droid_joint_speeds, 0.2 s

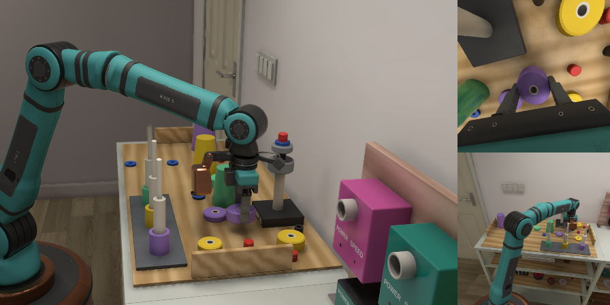R joints 4 19 84 0 77 146, 841 -51 879, -1 0 -100, 51 -86 0, 56. Base. Camera 1163 -1150 1436, -29 90 -33, 95 32 4

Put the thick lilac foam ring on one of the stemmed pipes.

[0.04, -0.08, -0.16, 0.01, 0.20, -0.49, 0.49, 0.000, 0.000, 0.00]
